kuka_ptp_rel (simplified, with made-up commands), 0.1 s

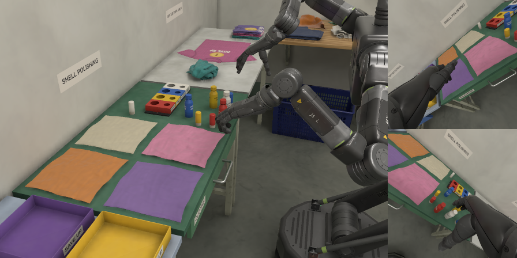R joints 121 16 -105 113 -106 77 -80, 436 14 1019, 0 0 -100, 100 0 0, 96, tips 15 -12 123, 21 106 124, 4 106 125, -13 107 122, -28 104 102. L joints 3 60 30 120 63 -86 12, 405 450 990, 10 0 -99, -99 1 -10, 0, tips 64 -96 80, 23 -81 105, 4 -84 111, -13 -79 105, -32 -68 91. Torso joints 270. Base. Camera 238 1397 1553, 27 -82 -50, -95 -30 -1

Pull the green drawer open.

L: PTP_REL {A1 -2.02, A2 -3.48, A3 -0.04, A4 2.00, A5 -2.79, A6 2.91, A7 -0.90}
